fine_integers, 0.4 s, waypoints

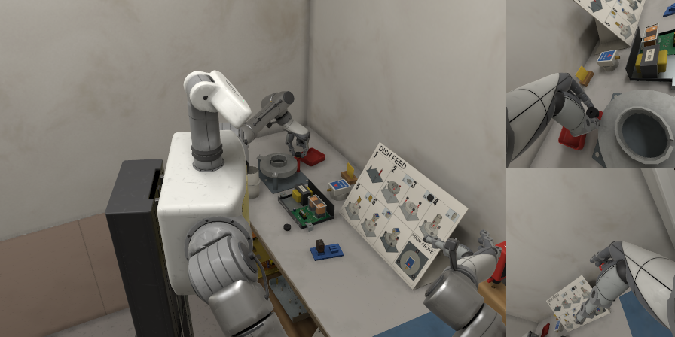R 578 -105 436, -7 97 -24, 99 4 -12, 104, tips 9 -10 133, 25 112 135, 7 113 135, -11 113 131. L 338 814 91, 0 1 -100, -94 35 0, 11, tips 15 -32 134, 17 -68 135, 7 -48 67, -11 -46 60. Base. Camera 145 -897 1165, 0 83 -55, 100 -3 -4
57814,-10470,43587,-13934,-13235,-9624,10370,876,-996,13308,2490,11223,13492,653,11267,13535,-1139,11307,13135,33753,81397,9064,-17886,25765,136,1068,1549,-3157,13352,1702,-6846,13500,693,-4844,6733,-1120,-4645,6023,0,0,0

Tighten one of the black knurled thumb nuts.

57851,-10512,43566,-13919,-13237,-9633,10370,877,-993,13308,2491,11221,13493,655,11266,13535,-1140,11305,13136,33752,81366,9265,-16085,27027,-53,1225,1547,-3098,13404,1701,-6945,13499,691,-4848,6778,-1118,-4589,6045,-10,3,6
